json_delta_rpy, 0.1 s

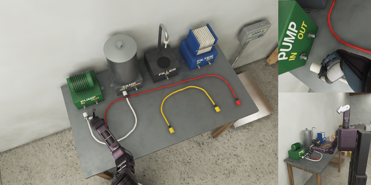R 580 -251 52, 78 46 -42, -10 -58 -81, 17, tips 12 22 104, 19 54 105, 6 50 105, -9 36 47, -18 35 43. Base. Camera -16 -206 1488, 31 -26 -91, -69 -73 -3

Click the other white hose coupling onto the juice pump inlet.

{"arm": {"position": {"x": 2.4, "y": -1.1, "z": -1.7}, "rotation": {"roll": 2.2, "pitch": 0.6, "yaw": -1.5}, "grip": 0.02}}
